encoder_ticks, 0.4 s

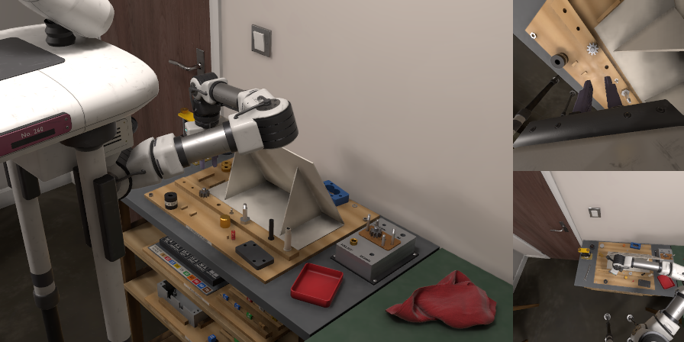R joints 46 106 -90 125 -77 81 16, 617 113 156, 0 0 -100, 88 -48 0, 23. Torso joints 669. Base. Camera -409 -1055 1018, 63 60 -50, 69 -72 0
2576,3251,1022,3466,1173,2971,2228,23,669,0,0,2048

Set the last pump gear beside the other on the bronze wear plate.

2479,3208,935,3414,1097,2926,2262,23,669,0,0,2048
